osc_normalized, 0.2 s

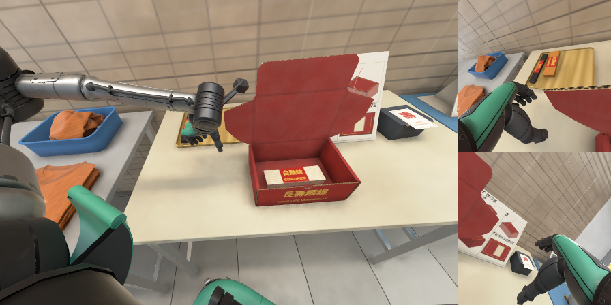R 584 -262 212, 61 18 -78, 75 21 63, 96, tips 15 -12 123, 21 106 124, 4 106 125, -13 107 122, -28 104 102. L 440 293 126, 20 -5 -98, -30 -95 -1, 66, tips 15 -6 125, 21 -87 126, 4 -88 125, -13 -88 122, -27 -86 110. Base. Head 28 38. Camera 145 42 464, 59 38 -72, 47 -88 -8

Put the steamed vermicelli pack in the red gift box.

[0.000, 0.000, 0.000, 0.000, 0.000, 0.000, -1.00, 0.000, 0.000, 0.000, 0.000, 0.000, 0.000, 0.000, 0.000, 0.000, 0.000, 0.000, 0.000, 0.000, 0.000, 0.000, 0.157, 0.238, 0.003, -0.001, -0.003, 0.187, -0.37, 0.000, 0.000, 0.000, 0.000, 0.000, 0.000, 0.000, 0.000, 0.000, 0.000, 0.000, 0.000, 0.000, 0.000, 0.000, 0.000, 0.000, 0.000, 0.000, 0.000]
